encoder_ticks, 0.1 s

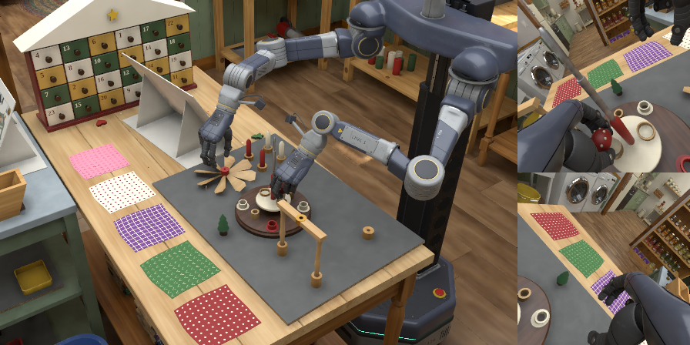R joints 30 82 -75 64 67 -64 16, 673 -146 183, 0 1 -100, 95 31 0, 47, tips 15 16 125, 24 78 125, 7 78 125, -10 40 66, -22 39 60. L joints 18 67 -81 89 32 -82 81, 557 7 112, 3 -17 -99, -98 -19 0, 15, tips 15 -30 124, 24 -61 125, 6 -60 124, -10 -42 56, -22 -42 51. Torso joints 561. Base. Camera 1349 1079 1166, -44 -67 -60, -83 55 0
2384,2982,1195,2780,2812,1323,2229,47,15,16,125,24,78,125,7,78,125,-10,40,66,-22,39,60,2258,2814,1131,3066,2415,1117,2973,15,15,-30,124,24,-61,125,6,-60,124,-10,-42,56,-22,-42,51,561,0,0,2048

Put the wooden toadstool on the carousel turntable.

2384,2981,1195,2781,2812,1323,2229,47,15,16,125,24,79,125,7,78,125,-10,41,66,-21,39,60,2247,2820,1123,3061,2405,1104,2975,0,16,-42,121,22,-53,123,6,-57,123,-11,-42,56,-21,-41,51,561,0,0,2048
